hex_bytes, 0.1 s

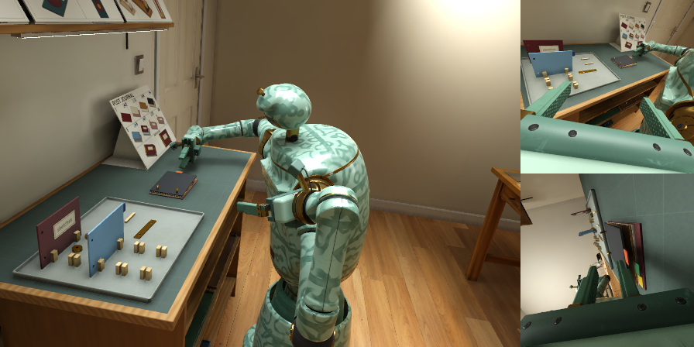R -247 567 1480, -12 24 -96, 4 97 23, 30. L 48 387 816, -63 32 71, 75 -1 66, 110. Base. Camera 632, 4 37 93, 99 -11 0

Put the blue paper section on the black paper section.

8078097F3800800800BA5800800800800800800000800800800
